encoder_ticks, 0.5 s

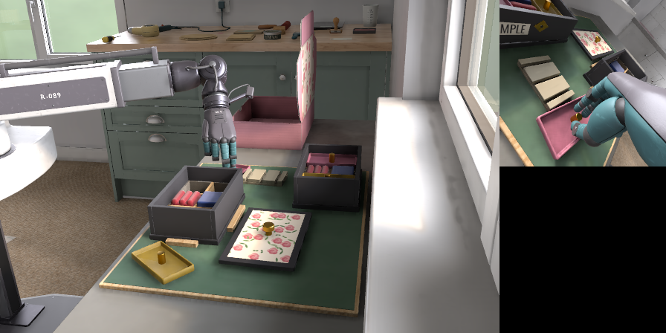R joints -19 93 95 -37 -92 89, 645 84 38, 1 0 -100, 32 -95 0, 13, tips 15 33 122, 24 62 123, 6 62 123, -9 31 78, -18 32 70. Torso joints 512. Base. Camera 939 -1020 502, -20 90 -38, 98 20 -4
1836,3101,95,1625,1004,3060,13,15,33,122,24,62,123,6,62,123,-9,31,78,-18,32,70,512,0,0,2048

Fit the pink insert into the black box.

1836,3096,95,1625,1009,3063,7,15,36,122,23,59,122,6,59,122,-9,32,78,-18,32,71,512,0,0,2048
